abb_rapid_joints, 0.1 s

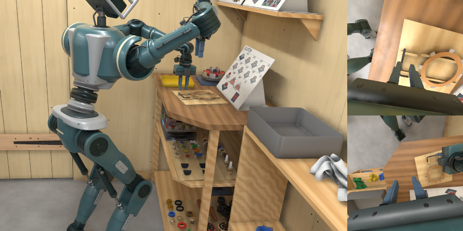R joints 149 52 -124 107 -54 96 75, 381 -258 1117, 0 -1 -100, 48 88 -1, 35. L joints 102 -7 -110 67 -70 76 -48, 476 -90 899, 0 1 -100, 89 -45 0, 22. Torso joints 340. Base. Camera -799 -1273 1388, 67 65 -35, 71 -70 7
T_ROB_R: MoveAbsJ [148.6,51.8,-123.8,107.5,-54.3,96.0,75.5], vmax, fine, tool0;
T_ROB_R: g_MoveTo 35.5;
T_ROB_L: MoveAbsJ [102.5,-6.8,-110.3,66.5,-69.8,76.0,-48.4], vmax, fine, tool0;
T_ROB_L: g_MoveTo 22.4;
Set_torso [340.1];
Set_base [0.0,0.0,0.0];

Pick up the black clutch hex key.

T_ROB_R: MoveAbsJ [148.6,51.8,-123.7,107.5,-54.3,96.0,75.4], vmax, fine, tool0;
T_ROB_L: MoveAbsJ [101.5,-6.2,-111.3,68.4,-70.7,74.3,-46.8], vmax, fine, tool0;
Set_base [0.1,-0.1,0.0];
